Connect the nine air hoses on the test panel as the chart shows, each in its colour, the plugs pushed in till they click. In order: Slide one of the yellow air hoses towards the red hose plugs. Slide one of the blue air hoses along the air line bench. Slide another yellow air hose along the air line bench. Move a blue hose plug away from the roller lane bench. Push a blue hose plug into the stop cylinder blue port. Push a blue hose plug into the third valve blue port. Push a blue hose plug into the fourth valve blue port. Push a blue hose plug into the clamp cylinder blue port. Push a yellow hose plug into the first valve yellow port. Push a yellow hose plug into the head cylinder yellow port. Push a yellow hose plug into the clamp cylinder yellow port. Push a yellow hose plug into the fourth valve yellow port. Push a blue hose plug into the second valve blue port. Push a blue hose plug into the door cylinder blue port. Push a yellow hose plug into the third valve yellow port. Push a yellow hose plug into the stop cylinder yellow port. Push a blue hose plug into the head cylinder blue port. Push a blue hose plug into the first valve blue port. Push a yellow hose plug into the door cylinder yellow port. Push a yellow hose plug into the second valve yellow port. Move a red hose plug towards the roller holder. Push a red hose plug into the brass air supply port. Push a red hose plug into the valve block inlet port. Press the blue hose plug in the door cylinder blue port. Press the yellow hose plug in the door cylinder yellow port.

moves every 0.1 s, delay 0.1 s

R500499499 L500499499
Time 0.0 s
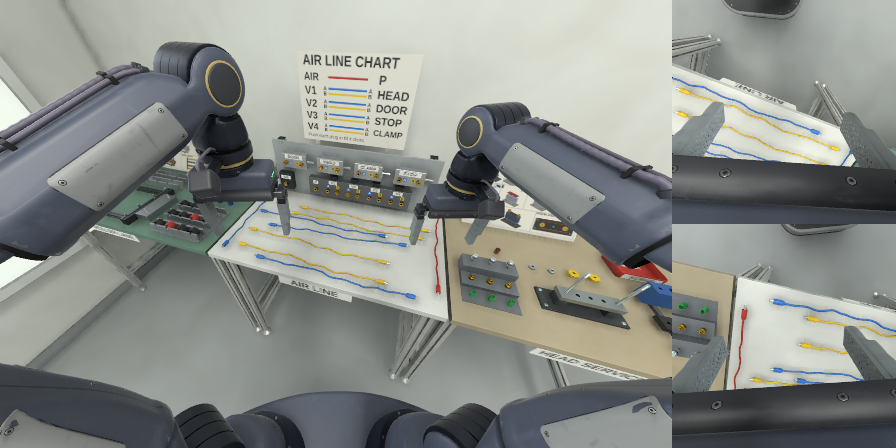C542 R556590333500600500400500499110e578539258 L463573323500600500400500498110e426539258

B503502498
B509507493
B519514487
B529520480
B538526475
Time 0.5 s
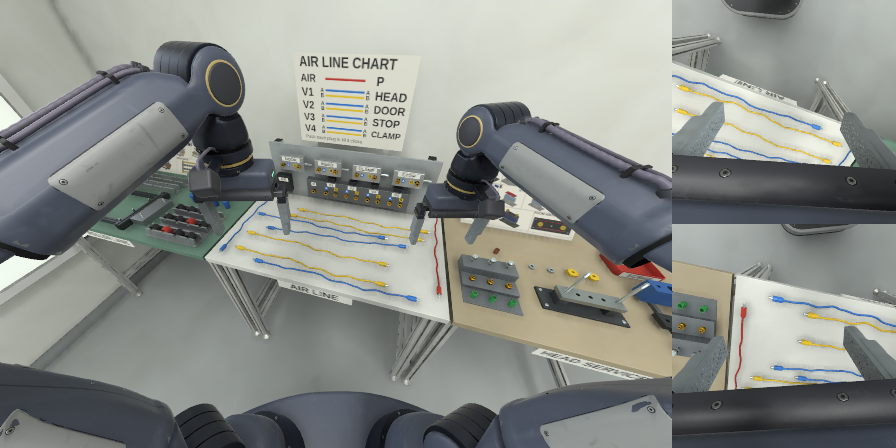C542 R556590333500600500400500499110e578539258 L463573323500600500400500498110e426539257

L498501501 B545531470
B551535466
B555537462
B558539461
B557538462
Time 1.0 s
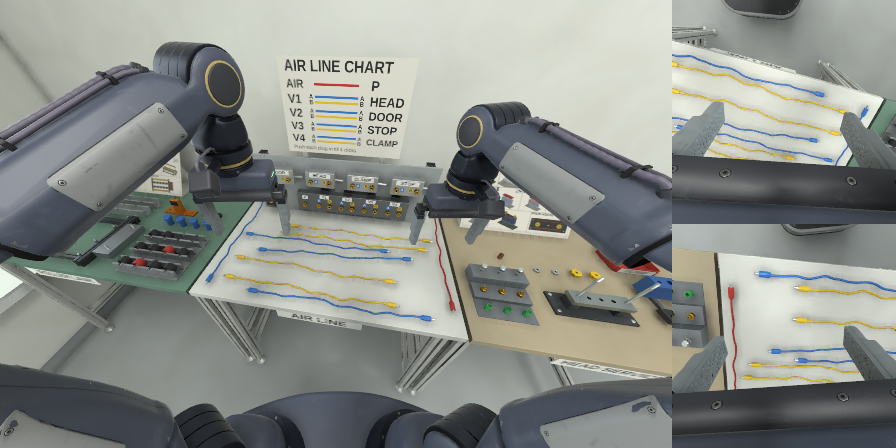C542 R556590333500600500400500499110e580539257 L463573323500600500400500498110e428539254

B554537464
B551535465
L501499498 B546531468
B539527473
B530521480
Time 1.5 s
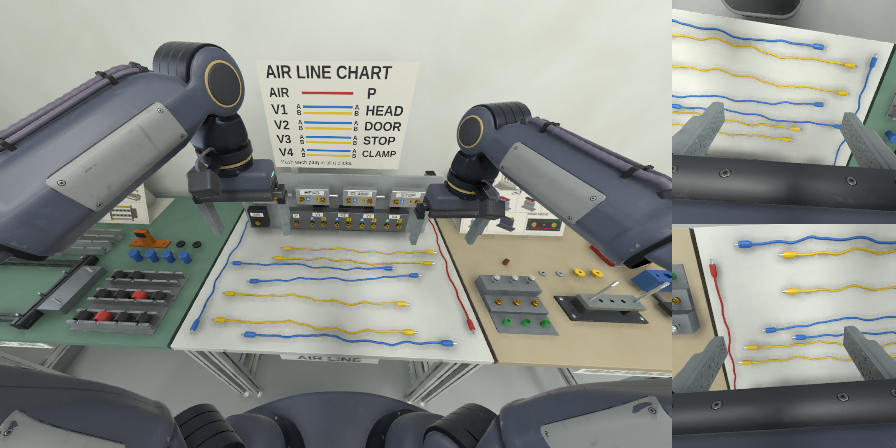C542 R557590333500600500400500499110e580539256 L463573323500600500400500498110e428539255

B520514486
B511507493
hold
hold
hold
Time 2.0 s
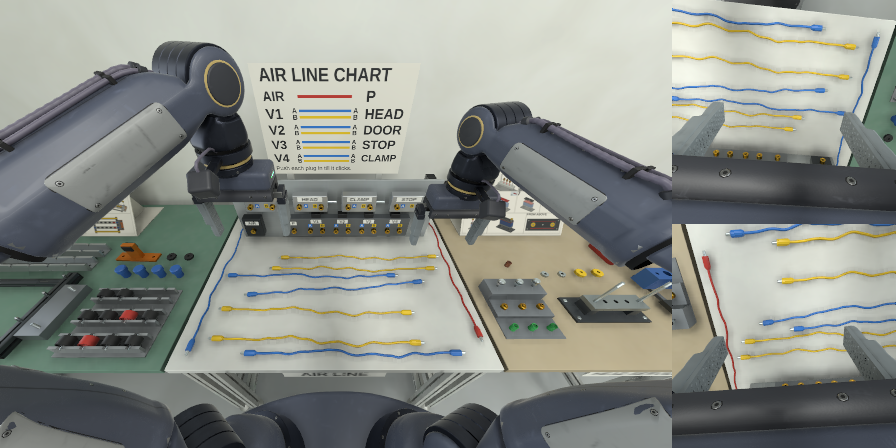C542 R556590333500600500400500499110e578539258 L463573322500600500400500498110e426539258

hold
hold
R500503499e500503500 L500503499e500503500
R500510498e500511500 L500510498e500511500
R500518498e500519500 L500518498e500519500
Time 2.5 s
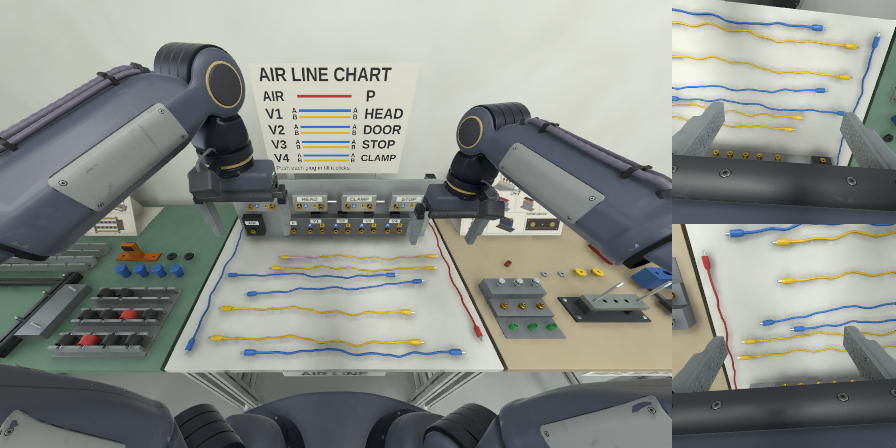C542 R556590333500600500400500499110e578539258 L463574323500600500400500498110e426538258

R500522499e500523500 L500522499e500523500
R500520499e500522500 L500520499e500522500
R500514499e500516500 L500514499e500516500
Re500507500 Le500507500
L500501498
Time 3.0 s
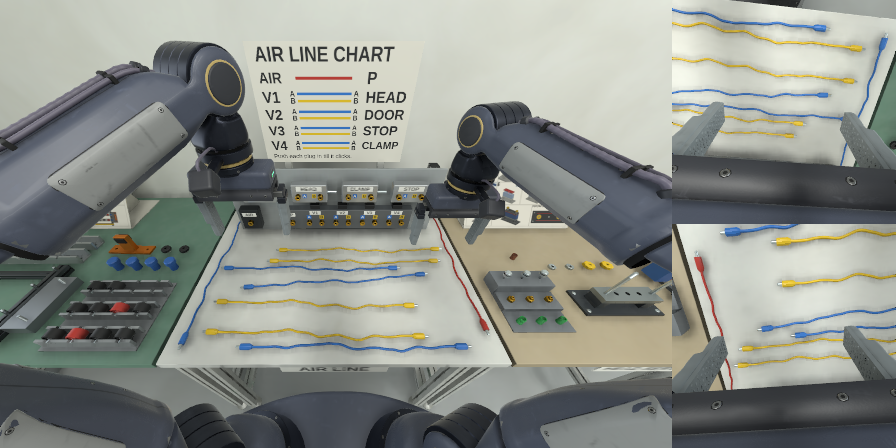C542 R556590333500600500400500499110e578539258 L463573323500600500400500498110e426538258

hold
hold
hold
R502500503503499500460 L494502504502501500460
R506500509507498500460 L488505509505502500460
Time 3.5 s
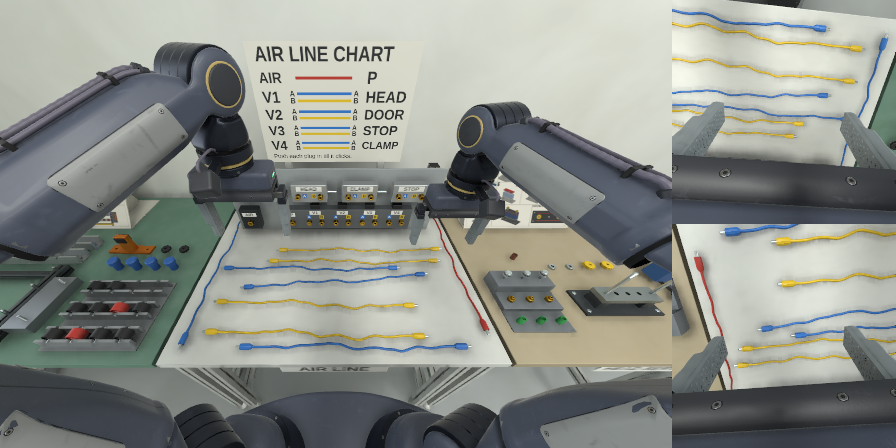C542 R556590333500600500400500499110e578539258 L463574323500600500400500498110e426539258

R512501516513497501460 L478510518510502499460
R516501522517496502500 L470514525514503499500
R518501525519495502460 L465516530516504499460
R518500526520495501460 L464517531516505499460
R518500526520495501460 L464517532517505499460
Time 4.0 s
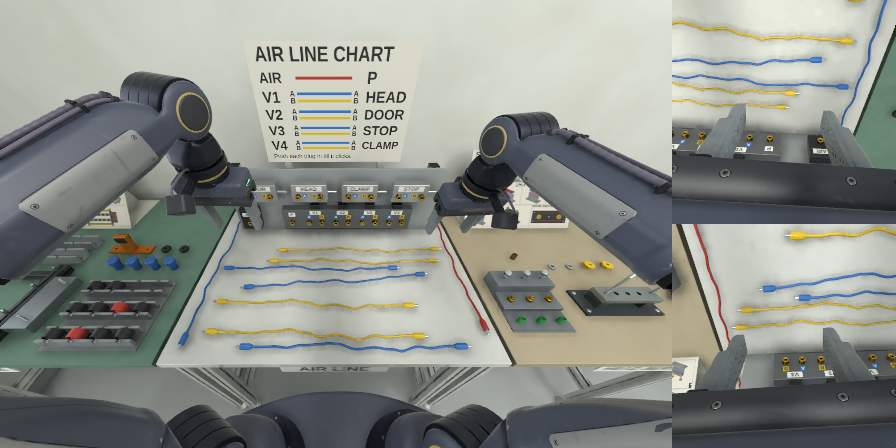C542 R563591344497597526400499491068e580540253 L449580335502598520400501504070e422540252

R518500525520496502465 L464516531517505499460
R515499521517496501500 L463516531517504499460
R510499515512497501500 L465515530516504499467
R505499508507498500500 L471513525514504499500
L480508517510503499500
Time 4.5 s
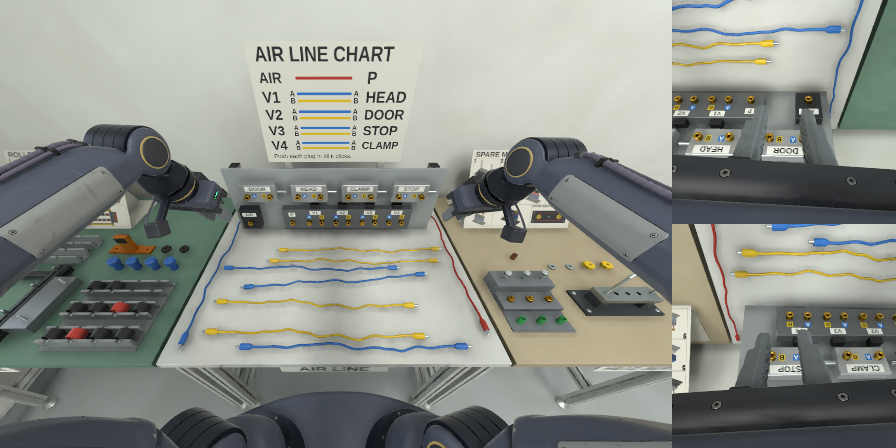C542 R571591355492586551401500484025e581540247 L431589351506589546401500513026e420540246

L490503508
L496501502502500500500
hold
hold
hold
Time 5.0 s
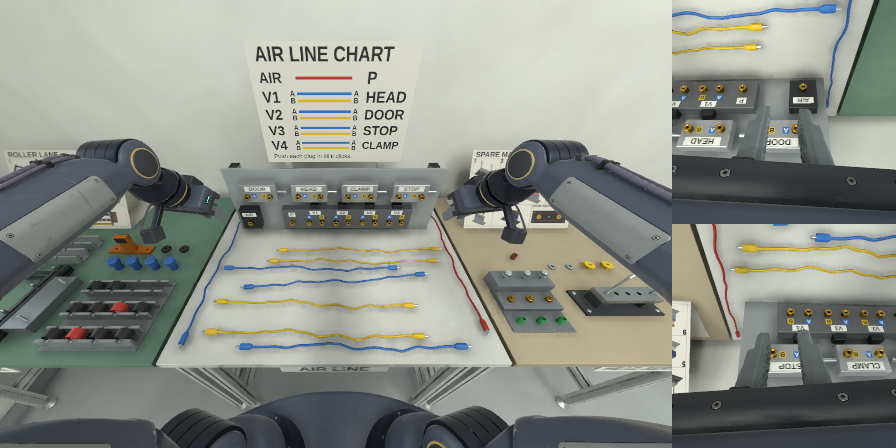C542 R571591355492585552401501484025e581541247 L427591354508585552401500514026e420540246

L501499499
hold
R500499498
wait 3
R501502501500503500500 L501501501500497500500
R503505503500507500500 L503504503501493500500
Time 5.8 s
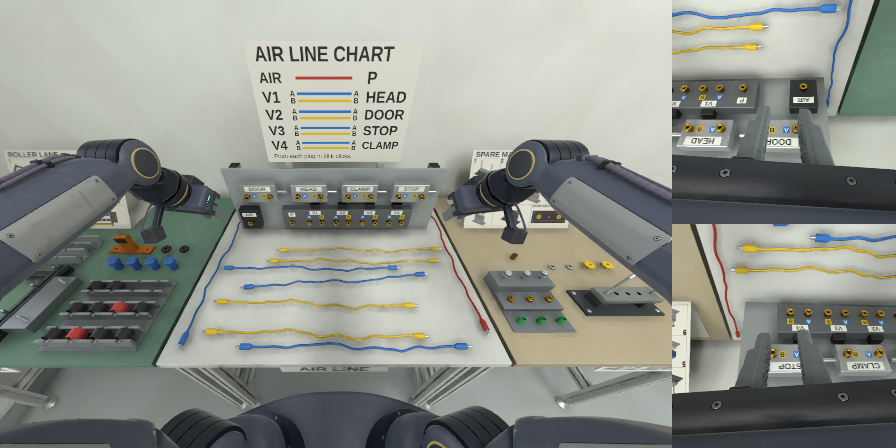C542 R571591355492585552401501484025e581541246 L427591354508585552401500514026e420540246

R506509507501512500500 L506509507501488501500
R508512509501516500500 L507513509501484501500
R509514511501519499500 L508514511501481500500
R508514511501519499500 L508514511501481500500
R508514511501519499500 L509513511501481501500
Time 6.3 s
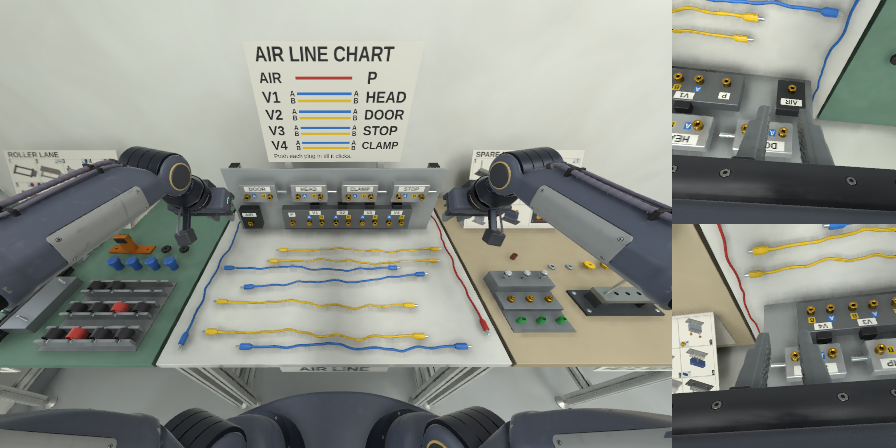C542 R574596359504585553400501507025e580540251 L430596358495585553400499492026e421540250

R508514510501520499500 L509514510501480501500
R508514510501520499500 L508514510501480501500
R509514510501519499500 L508515510501480501500
R509514510501519499500 L508514510501481500500
R509514510501520499500 L509514509501480500500
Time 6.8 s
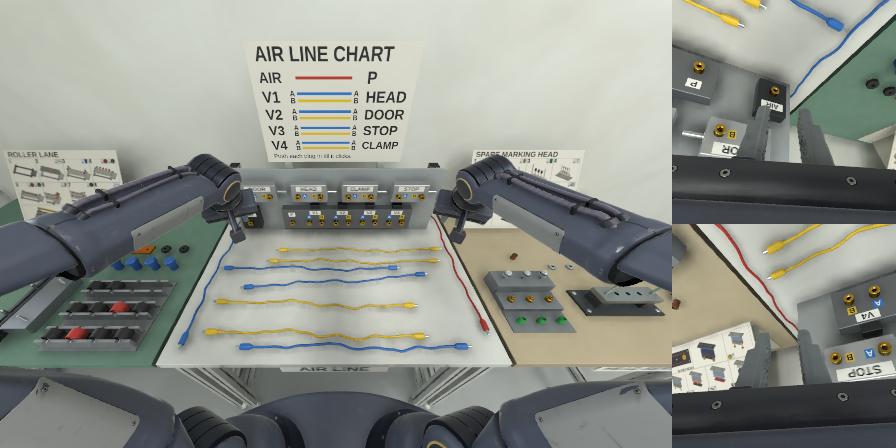C542 R578604365523584549408502540025e578540260 L434603364476584549409498458026e426539262

R508514510501520499500 L509514509501480501500
R508514509501519499500 L509514509501480501500
R508514509502519499500 L509514509501481501500
R508514509502519499500 L509514509501481501500
R508514509501520499500 L509514509501481501500
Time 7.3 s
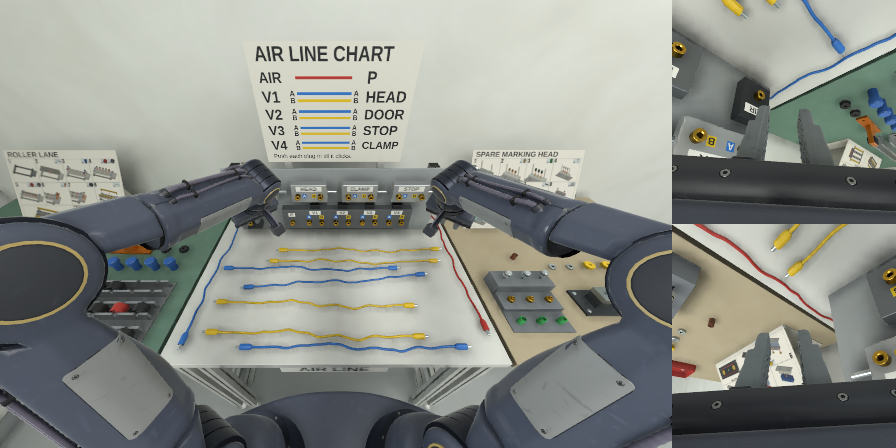C542 R583611370540583539428502569025e573541273 L439611370459583538429498429026e436540277

R507514509501520500500 L509515509501480500500
R506514509501519500500 L509514509501481500500
R507514509501519499500 L509515508501480501500
R507514509501519499500 L510514508501481501500
R507515508501520499500 L511515508501480501500
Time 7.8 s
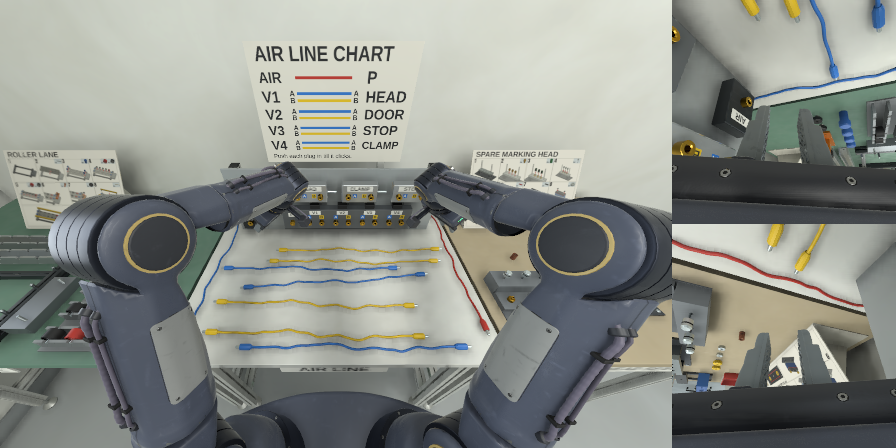C542 R586619376552582524456502590025e566545288 L443619375447582523458498409026e448546292

R506514508501519499500 L510514508501481501500
R506514508501519499500 L510515508501481501500
R506515509501519499500 L509515509501481500500
R505519509501517499500 L509519509501483500500
R504528510501512499500 L507528509501487501500
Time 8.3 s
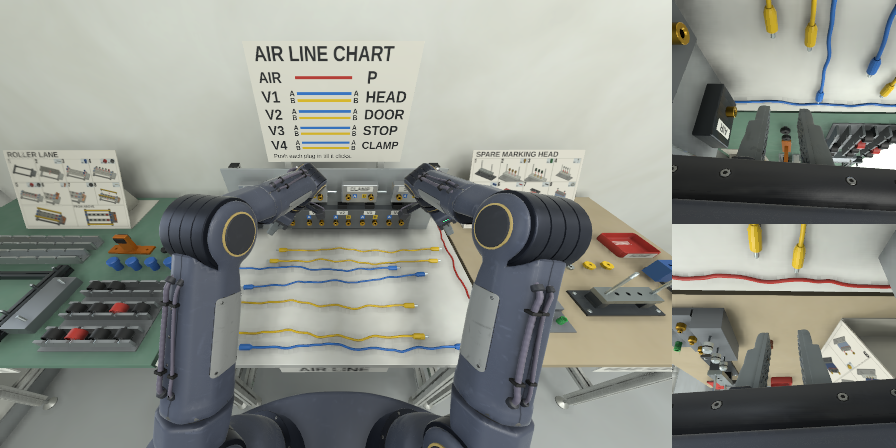C542 R590627380559581506490501599025e560553303 L449627379441581504492499400026e459556306

R502536510500507500500 L504536508501492501500
R501535509500504500500 L501535507
R500527506 L500528505
R499515503 L500516503
L500505500
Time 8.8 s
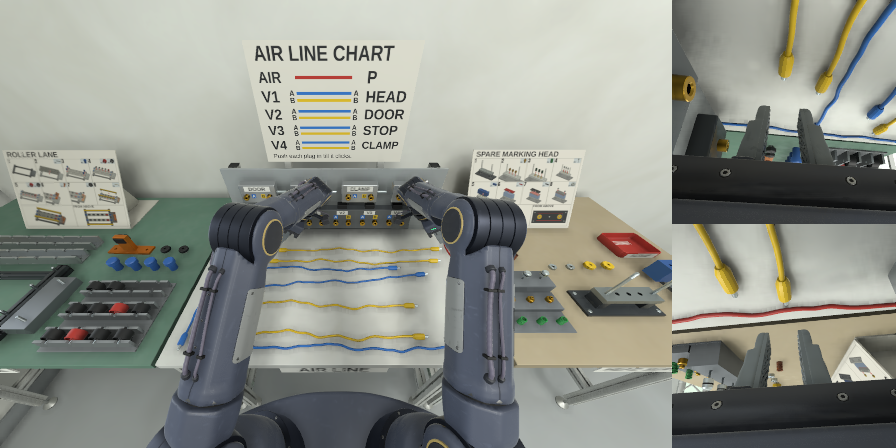C542 R591643385559580498503500600025e557563314 L451643384440580497505500400026e464567315

hold
hold
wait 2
L499498499
hold
hold
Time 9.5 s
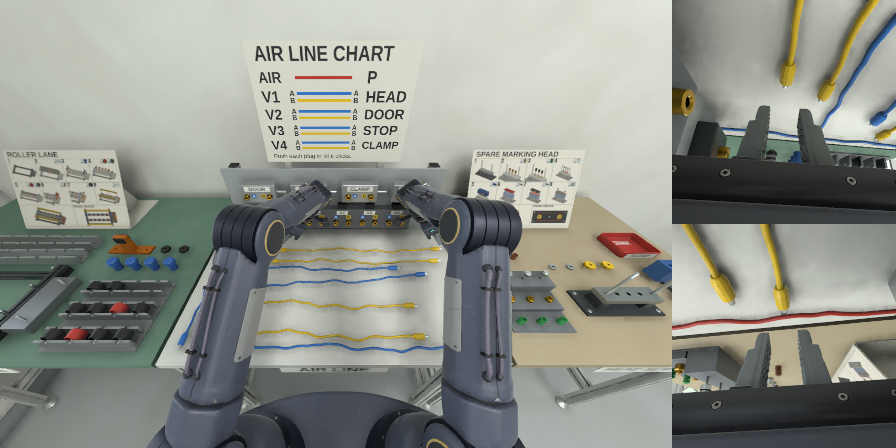C542 R591644386559580498503500600025e557564315 L451644384440580498504500400026e465568315

hold
R499507499500499496500 L500508499500500504500
R498516499500498492500 L501517498500500508500
R498524499500498489500 L502524498499501511500
R499524499500498488500 L500524499499501512500
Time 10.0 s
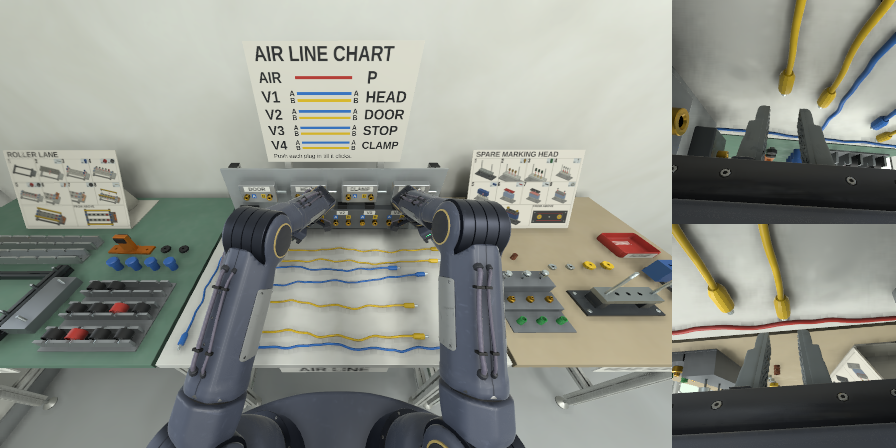C542 R591647386564577499501500600025e554565317 L451647384436577497504500400026e467570317

R499519499500498490500 L499520499500501510500
R500511499500499493500 L499513499500500506500
R500505499 L499506498500500503500
R500501499
hold
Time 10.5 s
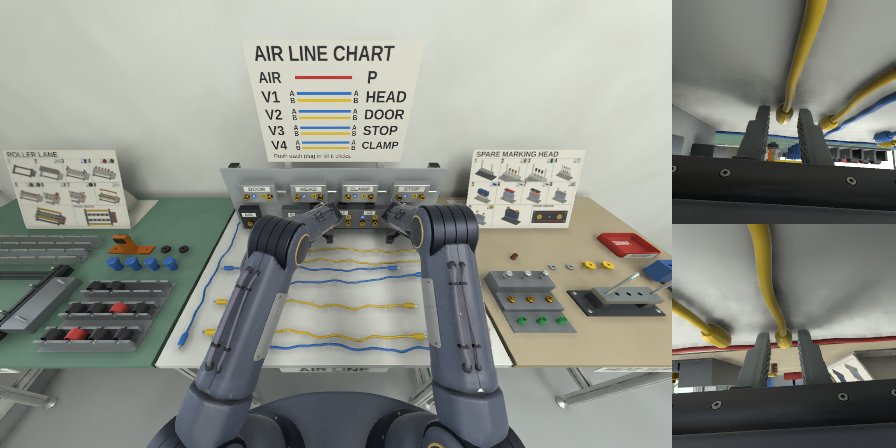C542 R591656386574567500499500600025e547571321 L451656384426567497504500400026e474578320

R500499499500500500475 L500499499500500500474
hold
hold
hold
hold
hold
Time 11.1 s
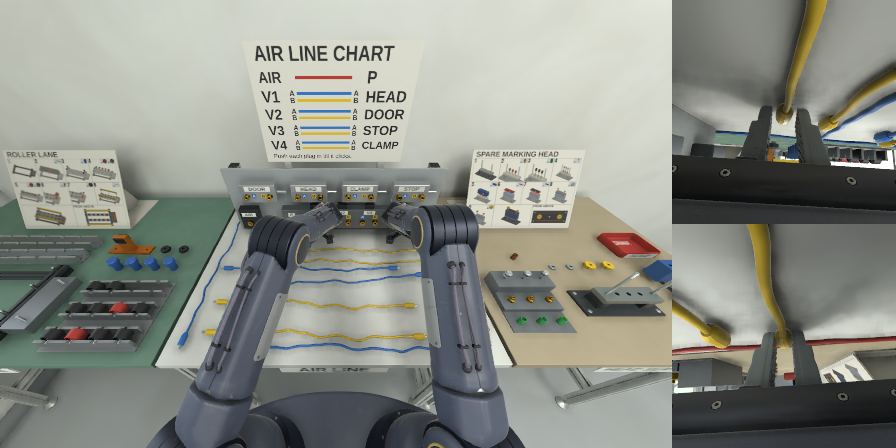C542 R591656386574567500499500600014e547571321 L451656384426567497504500400015e474578320

hold
hold
R499489499 L500490499
R499478498 L500479498
R499467492 L499467492
R499465483 L498464483
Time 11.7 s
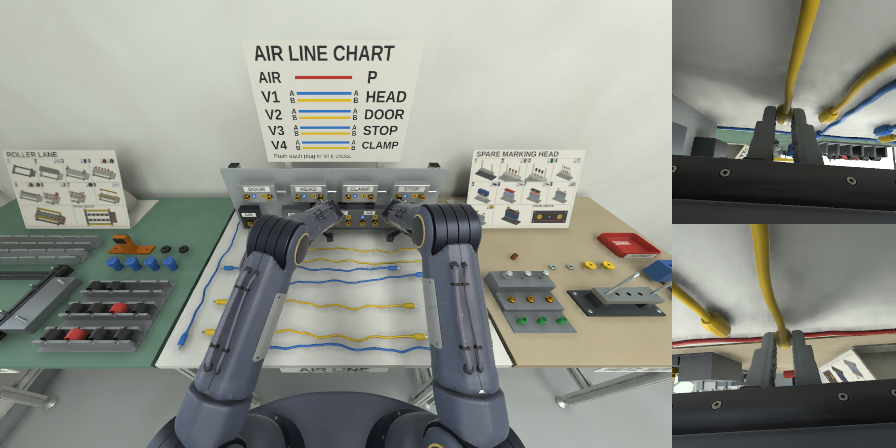C542 R590652386574567500499500600014e548569319 L451652384426567497504500400014e474576318

R498473467 L499473468500501500500
R498487452 L498487453
R498496444e506471468 L498496445
R498499441e508473467 L498499442500500500500
R497500442 L498499443
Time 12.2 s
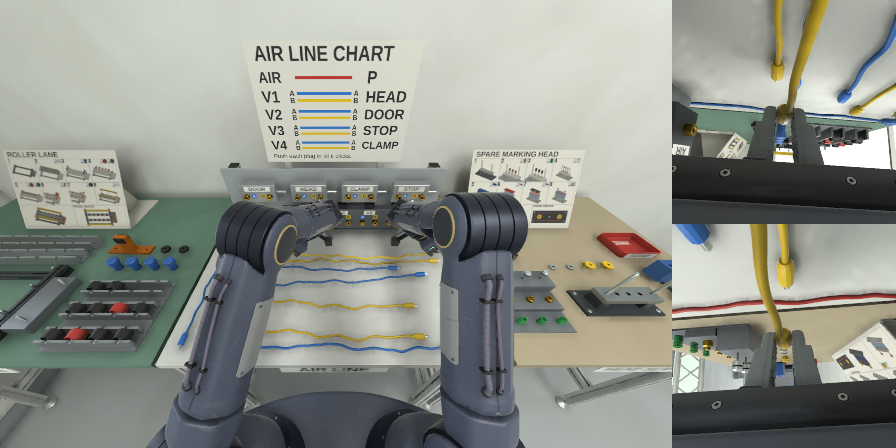C542 R590642368574567501499500600014e550554305 L451642366426567498502500400014e472559305

R497500441 L497500442
R497499441 L498499443500500500500e488478472
R497500442 L498500444
R497502445 L498503445
R498508452 L498508452499500500500
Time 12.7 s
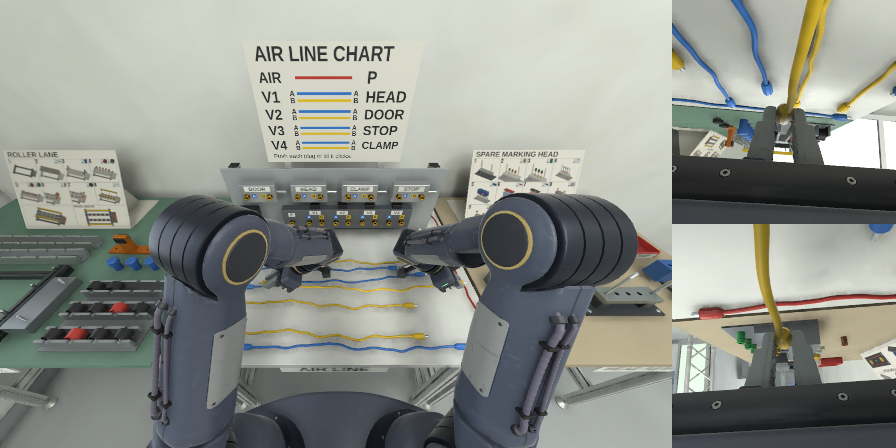C542 R589642338574567501499500600014e554543288 L450642337426567500501501400014e467546290

R498521467 L499521468
R499531485 L500532485
R500531495 L500532495
R500521499 L500521499
R499510498 L500510499
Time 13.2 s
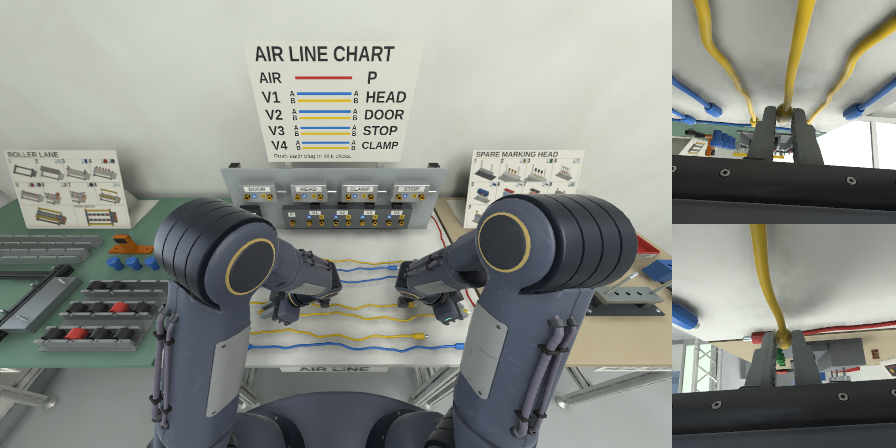C542 R588653324575567500499501600014e552544290 L450653323425566499501500400014e471547289

hold
hold
hold
R499499500500500500511 L500499499500500500511
hold
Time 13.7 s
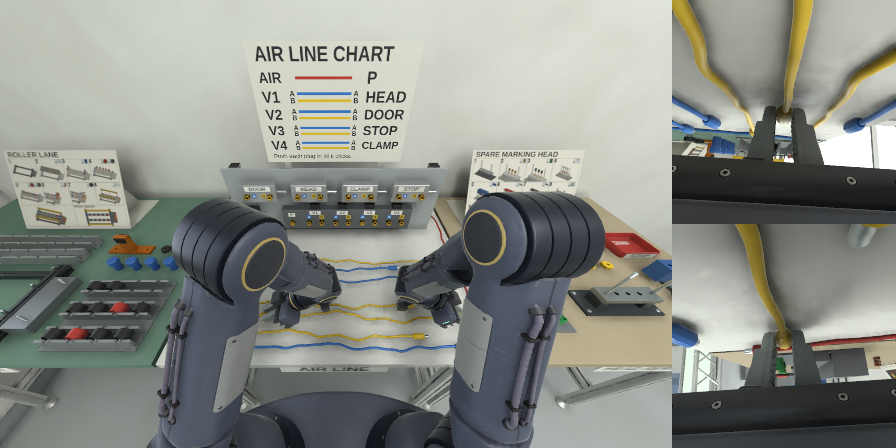C542 R588656324574567500499500600014e550545292 L450656323425567499501500400014e472549291

hold
hold
hold
hold
R500498499 L499498500
R500489499 L499489499
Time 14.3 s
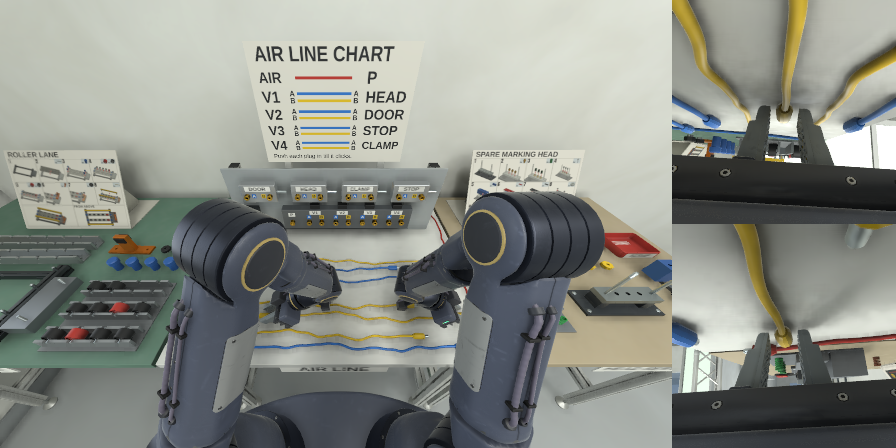C542 R588656324574567500499500600025e550545292 L450656323425567499501500400025e472549291

R499479500 L498478500
R494471505501499501500 L493470506501500498500
R487470513500499502500 L485471514501499497500
R475479525500498503500 L473481525500498496500
R466491535500497504500 L464493535500497496500
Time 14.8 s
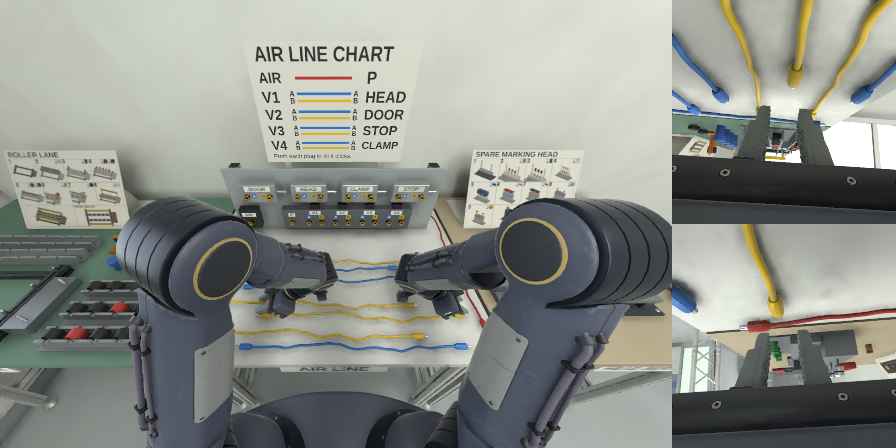C542 R587647326573568501499500600025e555541284 L448647325427568499501500400025e464544285

R461499540499497505500 L459500540500497495500
R462501539499497506500 L460501539500497495500
R461500540500496506500 L460500539501497494500
R460500540500496506500 L460500540501497495500
R460500540500496506500 L460500540501497495500
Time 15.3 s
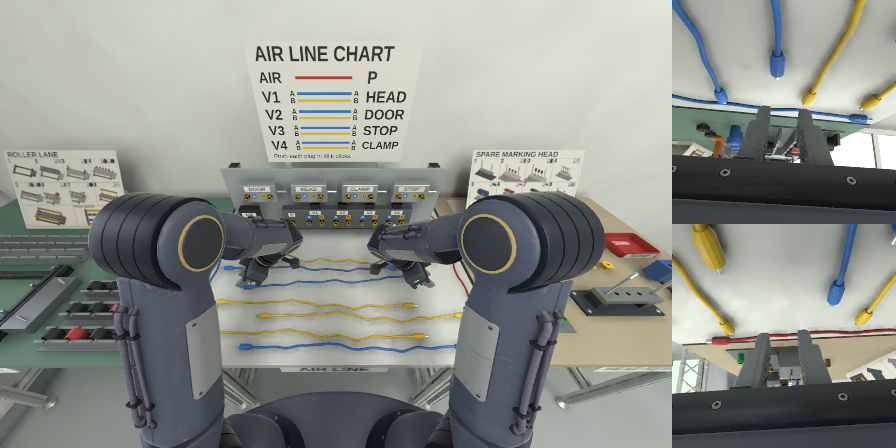C542 R567644346566575504493501600025e547545291 L427644345434575495507500400025e454546292

R463501538500497505500 L462500538501498495500
R470501531500497504500 L468500531501498495500
R478500522500498504500 L477500522
R489499511 L489499511501500498500
R497499504501499501500 L497499504
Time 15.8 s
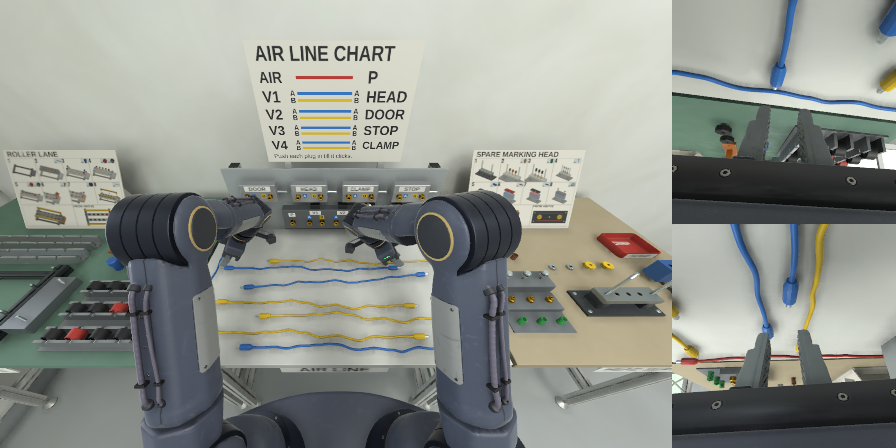C542 R550644364560580507488501599025e540551301 L410644362441580492512499401025e446553302

L500499500501500500500
hold
hold
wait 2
L502499499
R501500499
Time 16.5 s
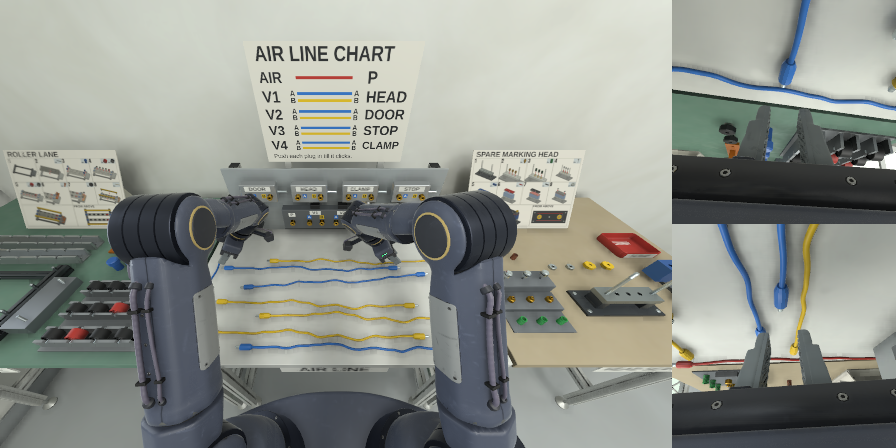C542 R549644365559580508487500599025e540552301 L409644364441581493512500401025e445553302

hold
hold
hold
R499507499500502496500 L501507498500502504500
R499516498501505492500 L502516498499504508500e511509511
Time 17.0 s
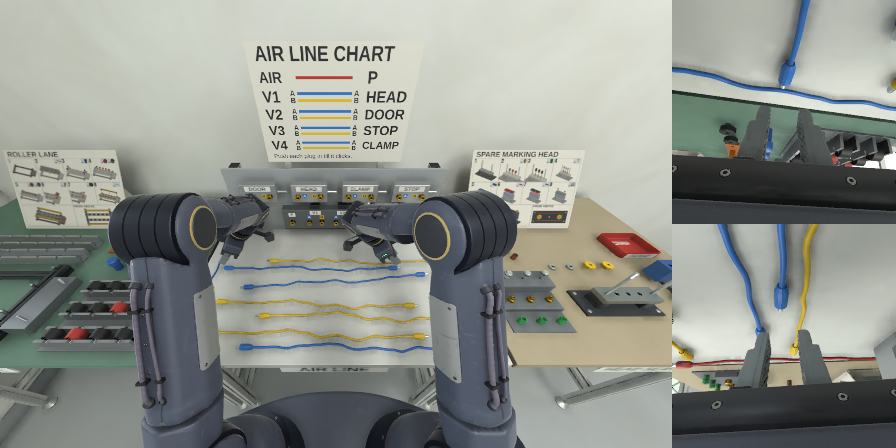C542 R549644365559580508487500599025e540552301 L409644364441580493512500401025e446553302

R498523498501506489500e476523520 L502524499499505511500e517514516
R499524498501507488500 L501524499499505512500
R500520498501506490500 L501519499500505510500
R501513499501504493500 L500512499500503507500
R501506499 L500505499
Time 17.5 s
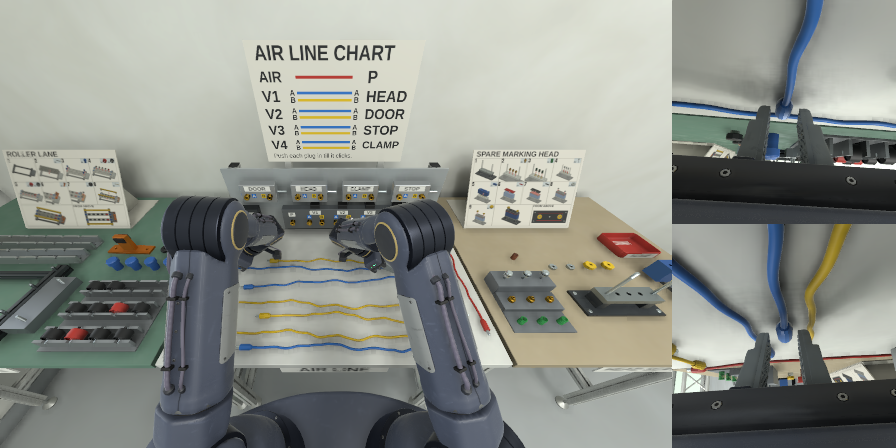C542 R549655364573568502498500600025e529561309 L410655364427568498503500400025e454559309

L500502499500501501500
hold
R501499499500500500475 L500499499500500500475
hold
hold
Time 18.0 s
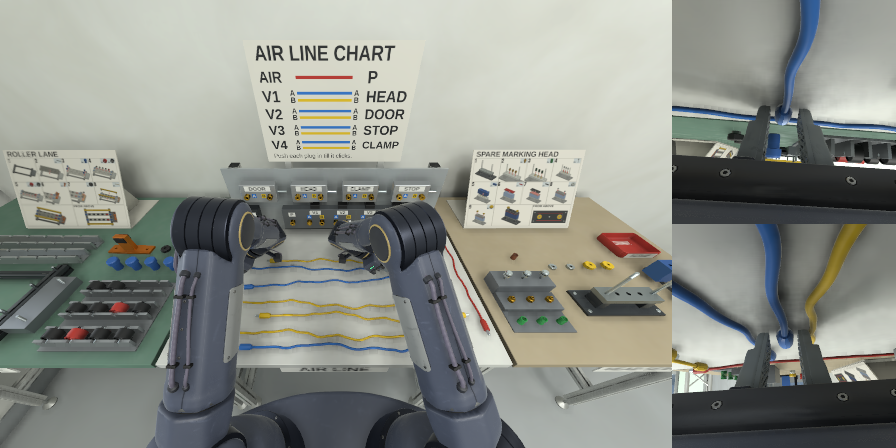C542 R549656365574567501499500600025e527563310 L409656364426567498503500400025e456560310

hold
hold
hold
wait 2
R500491499 L500491499
R500482498 L501481499
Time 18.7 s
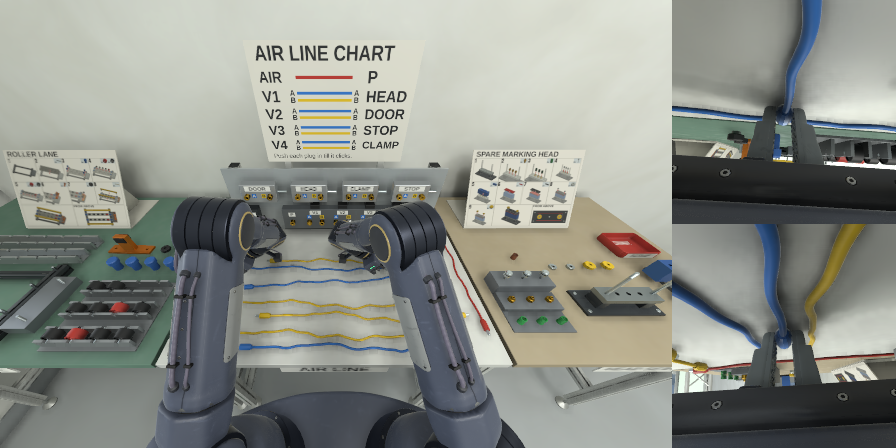C542 R549656365574567501499500600014e527563310 L409656364426567498503500400014e456560310

R502470495 L503470495
R506465489 L506465490
R513473476 L512473478
R519485464 L519485466500501500500
R523495456499501500500 L523495458
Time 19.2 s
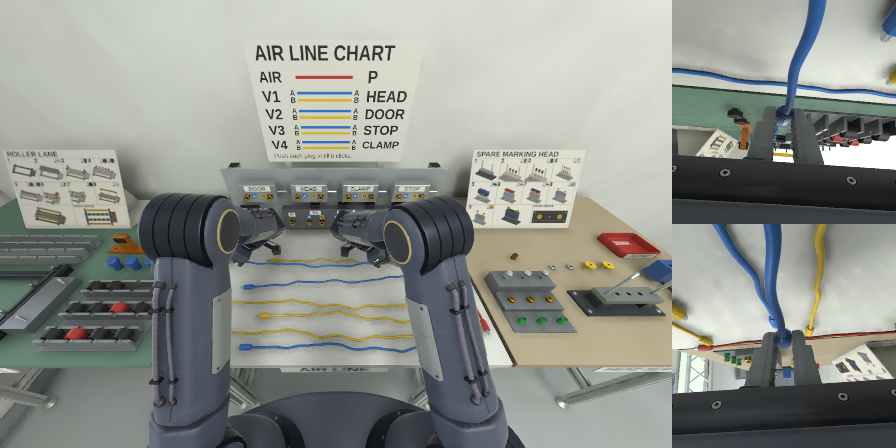C542 R551643360574567501499499600014e532555303 L412643360426567498502500400014e454552301

R524498453 L525498455500501500500
R525500453500501500500 L525499455
R525500452 L526499454
R525499452500502500500 L526500454499501500500
R525500452 L525501454e499490479
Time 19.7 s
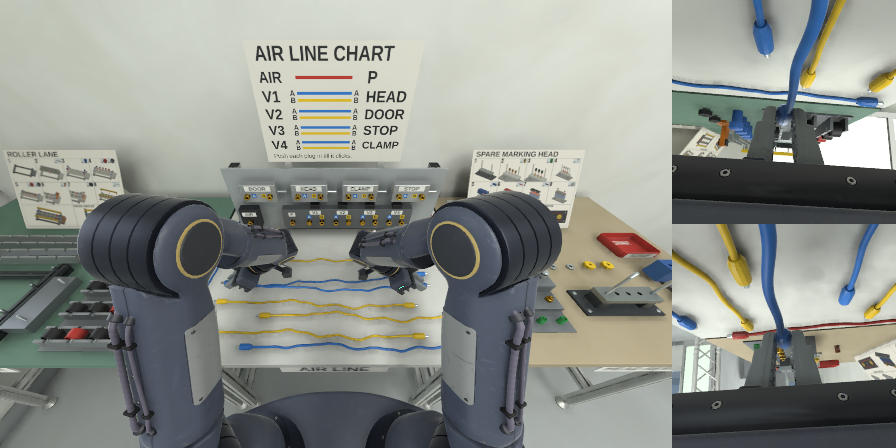C542 R563642337574567501499500600014e541544289 L425642338426567500500500400014e456544287

R522505458 L522505460
R518512465 L518512467500500500500
R510522479e498504510 L512524480
R505531490 L505531490
R501528498 L501528498
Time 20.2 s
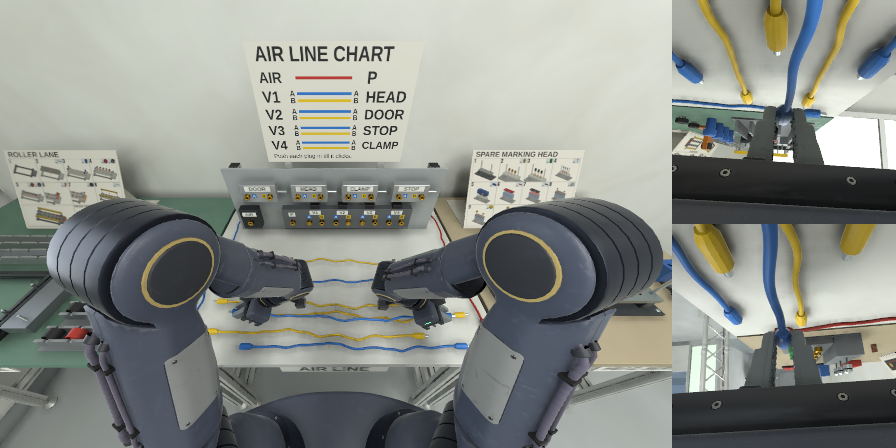C542 R573647319574567500501500600014e548541283 L435647320426567501498500400014e460542283

R500518499 L500519499
R499508498
L500502498
hold
hold
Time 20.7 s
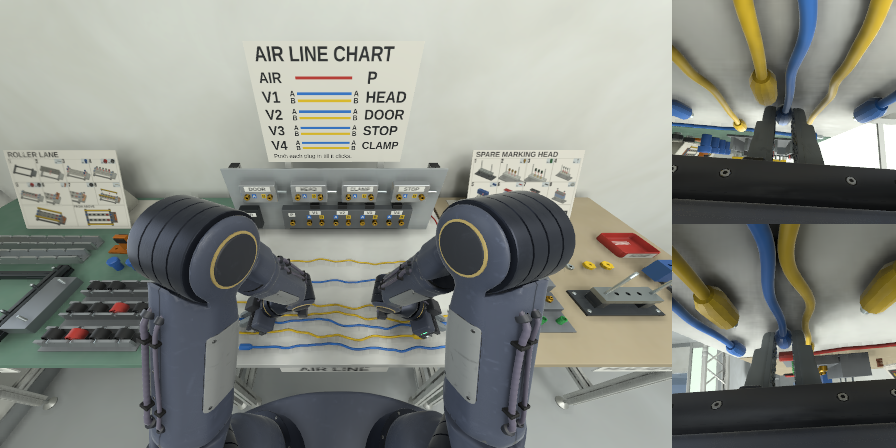C542 R574656318574567499501500600014e542544291 L435656319426567501499500400014e465545289

hold
hold
R499499500 L500499500
hold
hold
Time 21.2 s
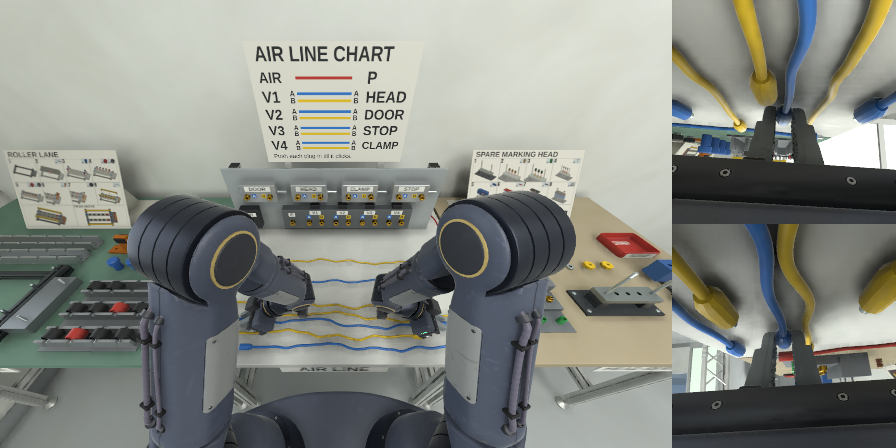C542 R574656318574567499501500600014e542544290 L435656319426567501499500400014e465546289

hold
R500500499500500500511 L500500499500500500511
hold
hold
hold
hold
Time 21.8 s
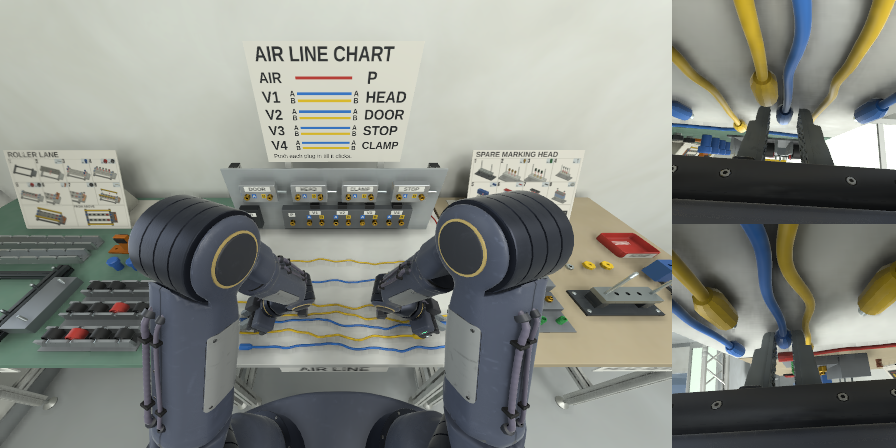C542 R573656318574567499501500600017e542545291 L435656319426567501499500400025e466546289

hold
R499493499 L500494499
R499483499 L500485499
R501474504 L500475503
R503470512500500501500 L502469510500500499500
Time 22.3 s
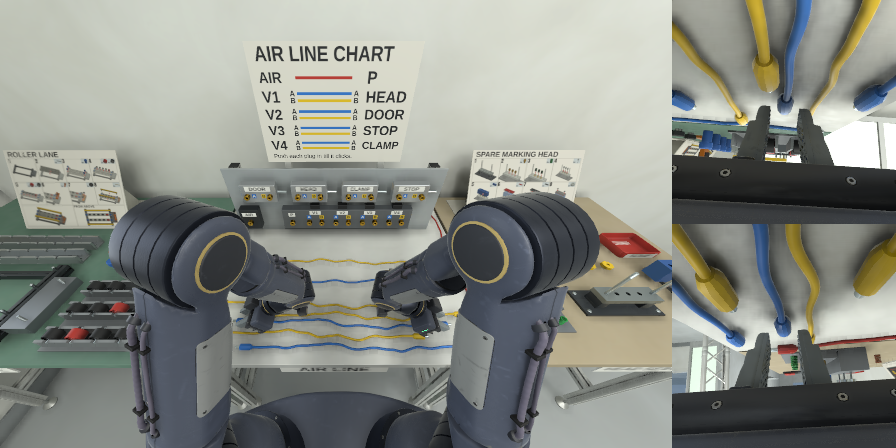C542 R573652318574567499501500600025e544543288 L435652320426567501499500400025e464544287

R506475526500500503500 L505473523500499497500
R509486540500500504500 L507486538500498496500
R512496551500500505500 L509496548500498495500
R513500555500499505500 L511500553500498495500
R513500554501499505500 L511500552501498494500
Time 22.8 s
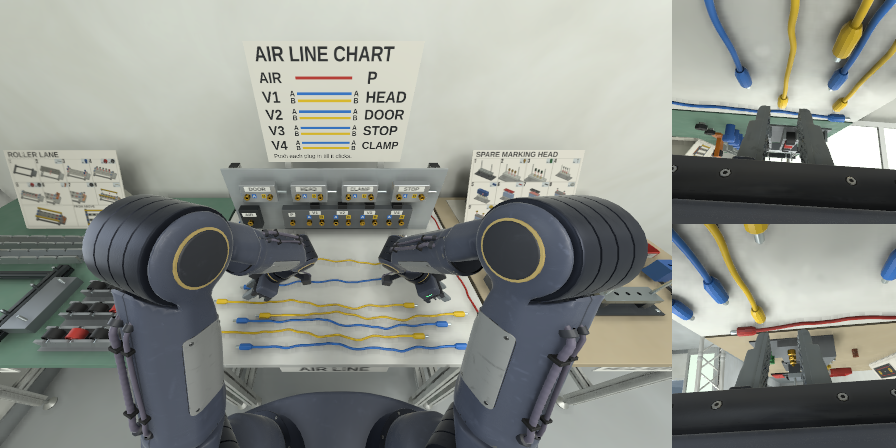C542 R577644337569572499501501600025e551542286 L438644337431572499501499400025e459543286

R512500552501499505500 L510500550501498494500
R511500553501499506500 L510500551501498494500
R511501555500499506500 L511501553501498494500
R510500548500499505500 L510501547501499495500
R508500537501499504500 L507500535500499496500
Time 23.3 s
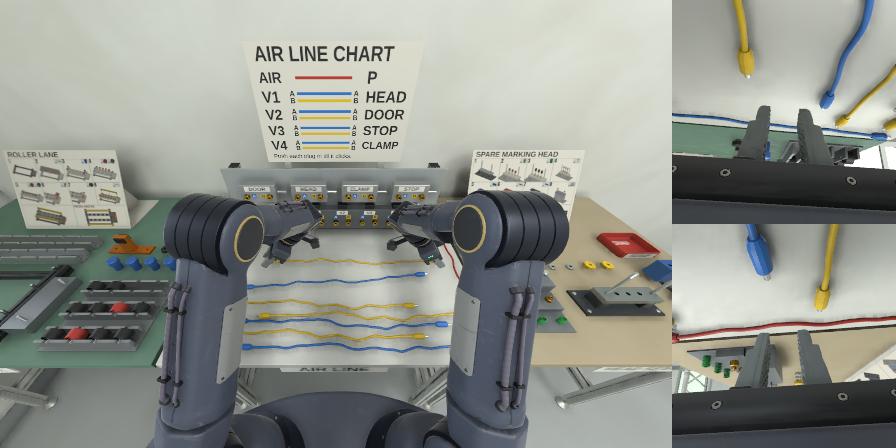C542 R584644365562579499500501600025e552550300 L444644364438579497505500400025e462553301

R505499522 L504499520
R502499509501500501500 L501499508
hold
hold
hold
L500499499
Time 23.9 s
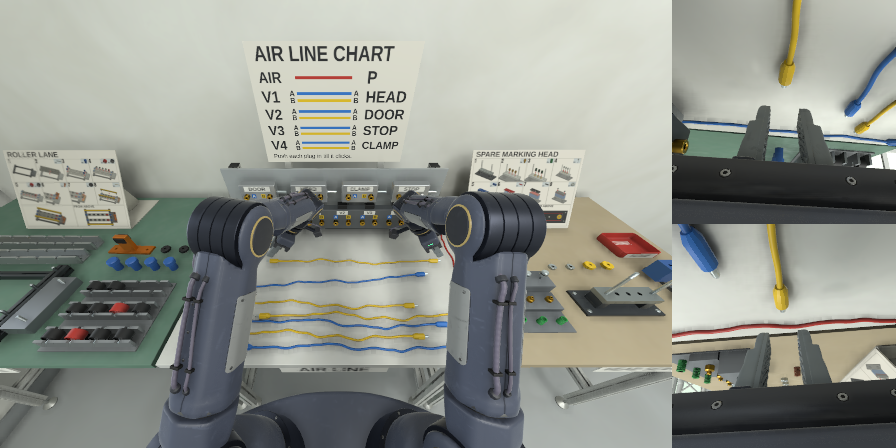C542 R585644373559580500500500600025e553555306 L445644372440580496506499400025e463559307

R500500499 L500501499
R499507499500500496500 L501508499500501504500e504506505
R498516499500500492500 L501516499500502508500
R497523499500499489500 L501523499500502511500
R499524499500499488500 L500524499500503511500
R500519499500500490500 L500519499500502509500
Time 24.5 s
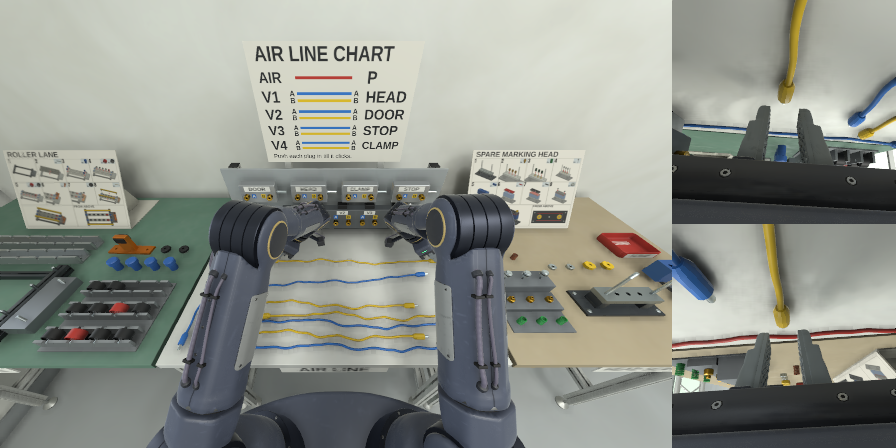C542 R585652372568573500499500600025e548558310 L446651372431573497504500400025e468563310

R500512499500500493500 L500513499500502506500
R500505499 L499506499501501504500
hold
L500499499500500500500
R500499499500500500475 L500499499500500500475
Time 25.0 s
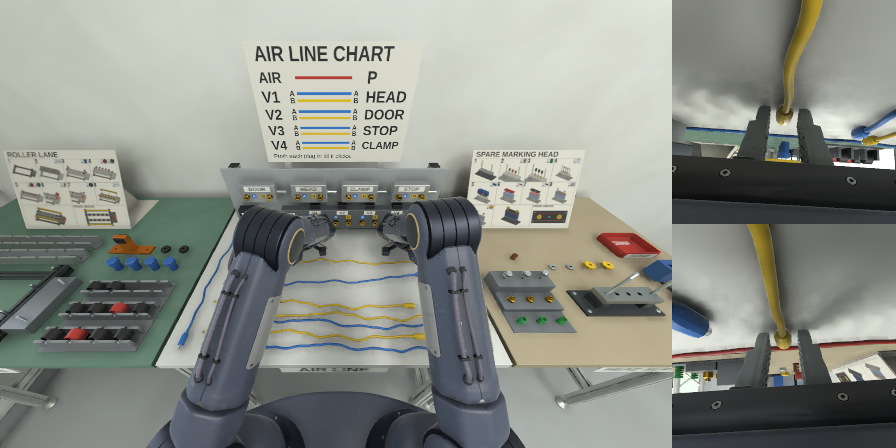C542 R585656373574567500499500600025e542563315 L446656372426567499501500400025e474568313

hold
hold
hold
hold
hold
hold
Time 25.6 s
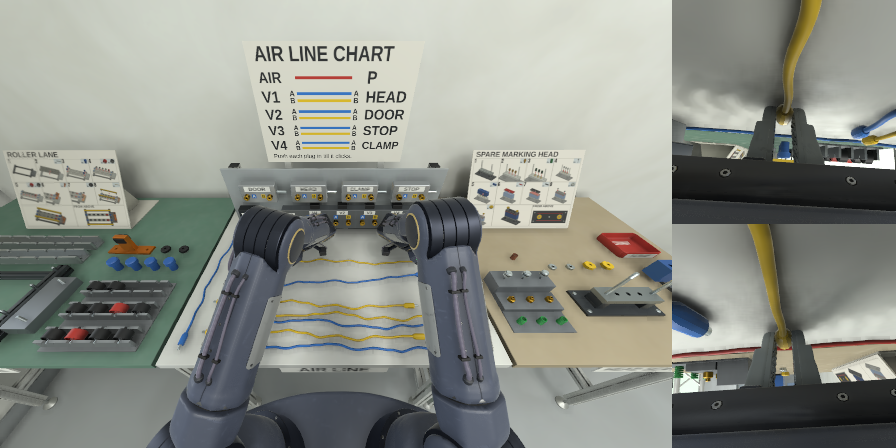C542 R585656373574567500499500600014e542563315 L446656371425567499501500400014e474568313

hold
R499491499 L500491499
R499481498e506492493 L500481498
R499470494 L500470495
R500466488 L499466488
R499473474 L498473474
